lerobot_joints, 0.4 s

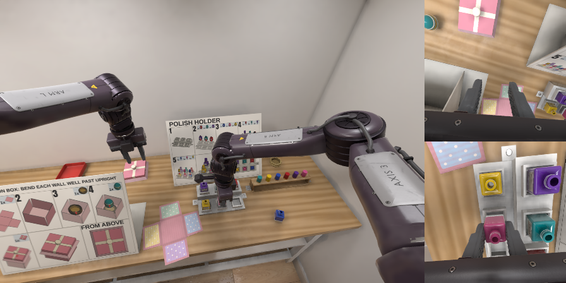R joints 89 23 -115 88 -64 0 65, 486 -101 60, 0 1 -100, 100 0 0, 29. L joints 110 22 -127 67 -69 28 144, 610 206 214, 0 0 -100, 17 -99 0, 40. Torso joints 781. Base. Camera 140 -12 698, 73 -11 -68, -14 -99 0
{"right_j1.pos": 89.0, "right_j2.pos": 23.3, "right_j3.pos": -114.8, "right_j4.pos": 87.7, "right_j5.pos": -64.5, "right_j6.pos": 0.1, "right_j7.pos": 64.6, "right_grip.pos": 27, "left_j1.pos": 110.2, "left_j2.pos": 21.7, "left_j3.pos": -127.2, "left_j4.pos": 67.0, "left_j5.pos": -69.5, "left_j6.pos": 28.3, "left_j7.pos": 144.3, "left_grip.pos": 36, "t1.pos": 781.0, "forward.pos": 0.0, "left.pos": 0.0, "turn_left.pos": 0.0}

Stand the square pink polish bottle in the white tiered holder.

{"right_j1.pos": 86.8, "right_j2.pos": 22.2, "right_j3.pos": -115.6, "right_j4.pos": 85.2, "right_j5.pos": -62.8, "right_j6.pos": -0.7, "right_j7.pos": 63.0, "right_grip.pos": 0, "left_j1.pos": 110.2, "left_j2.pos": 21.7, "left_j3.pos": -127.2, "left_j4.pos": 67.0, "left_j5.pos": -69.5, "left_j6.pos": 28.3, "left_j7.pos": 144.3, "left_grip.pos": 36, "t1.pos": 781.0, "forward.pos": 0.2, "left.pos": 0.1, "turn_left.pos": 0.0}
